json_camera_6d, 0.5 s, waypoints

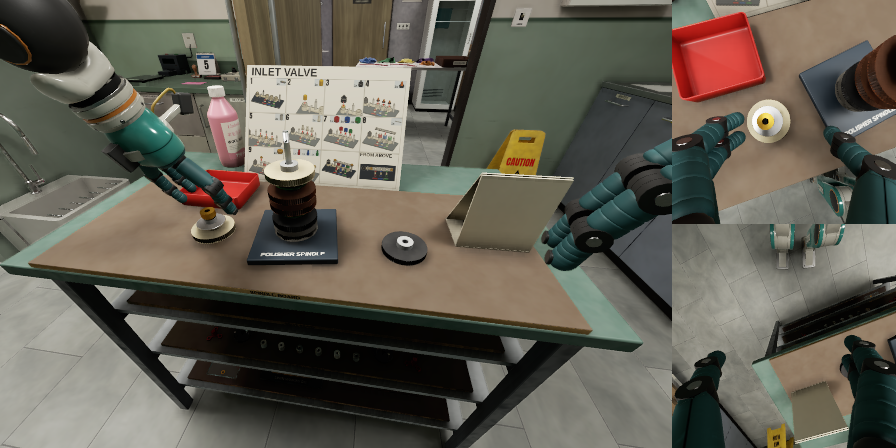R 218 31 142, 0 80 60, -88 -28 38, 126, tips 0 -75 146, 12 74 147, -12 74 147. L -208 -41 405, 20 53 82, 87 28 -39, 87, tips 0 53 145, 12 -51 147, -12 -51 147. Base. Camera 306, 0 -80 -60
{"right": {"position": [0.218, 0.031, 0.142], "rotation": [-0.471, 0.532, -0.704, -0.882, -0.284, 0.376], "gripper": 0.126, "thumb": [0.000, -0.075, 0.146], "index": [0.012, 0.074, 0.147], "middle": [-0.012, 0.074, 0.147]}, "left": {"position": [-0.208, -0.041, 0.405], "rotation": [0.443, -0.799, 0.407, 0.874, 0.285, -0.393], "gripper": 0.087, "thumb": [0.000, 0.053, 0.145], "index": [0.012, -0.051, 0.147], "middle": [-0.012, -0.051, 0.147]}, "base": [0.000, 0.000, 0.000]}

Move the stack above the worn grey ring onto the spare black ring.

{"right": {"position": [0.218, 0.031, 0.142], "rotation": [-0.471, 0.531, -0.704, -0.882, -0.283, 0.376], "gripper": 0.126, "thumb": [0.000, -0.075, 0.146], "index": [0.012, 0.074, 0.147], "middle": [-0.012, 0.074, 0.147]}, "left": {"position": [-0.139, -0.005, 0.377], "rotation": [0.437, -0.887, -0.152, 0.734, 0.449, -0.509], "gripper": 0.088, "thumb": [0.000, 0.053, 0.145], "index": [0.012, -0.052, 0.147], "middle": [-0.012, -0.052, 0.147]}, "base": [0.000, 0.000, 0.000]}
